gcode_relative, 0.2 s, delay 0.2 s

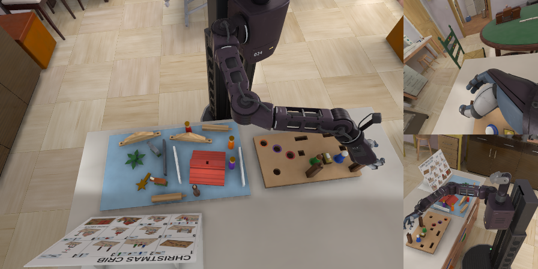R 659 60 923, 13 83 -54, 88 -35 -32, 34, tips 13 16 104, 20 62 106, 5 62 105, -8 33 55, -18 33 50. Base. Camera 685 -518 1597, -46 16 -87, 45 89 -7

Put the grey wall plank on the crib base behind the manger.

G91 G1 X-0.4 Y-0.5 Z-0.1 A0.0 B0.0 C0.0 S33.5
M100 (base) -14.4 -35.0 -0.1
